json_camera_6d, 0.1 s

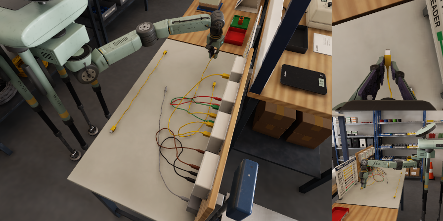R 288 -335 1232, 13 47 87, 77 50 -39, 16. Base. Camera 1664, 0 -61 -79
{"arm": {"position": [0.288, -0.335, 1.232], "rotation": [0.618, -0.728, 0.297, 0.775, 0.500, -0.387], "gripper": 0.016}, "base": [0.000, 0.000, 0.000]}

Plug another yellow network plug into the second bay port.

{"arm": {"position": [0.279, -0.345, 1.182], "rotation": [0.711, -0.660, 0.243, 0.686, 0.575, -0.445], "gripper": 0.000}, "base": [0.000, 0.000, 0.000]}
